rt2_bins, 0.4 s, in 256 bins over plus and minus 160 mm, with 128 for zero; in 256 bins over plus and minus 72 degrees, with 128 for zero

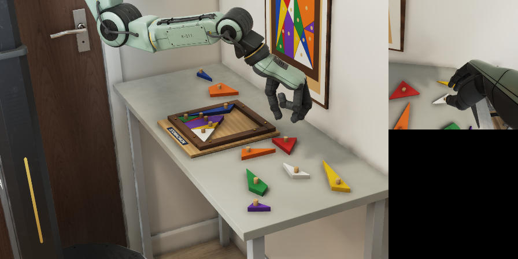R 464 -520 158, 0 3 -100, 72 -69 -2, 22, tips 19 36 149, 31 77 150, 8 77 150, -14 49 80. Base. Camera -394 -1739 834, 40 81 -43, 88 -47 -6

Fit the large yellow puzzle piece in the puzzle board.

0 144 53 150 127 128 89 206 128 128 128 128 128 128 128 128 128 128 128 128 128 128 128
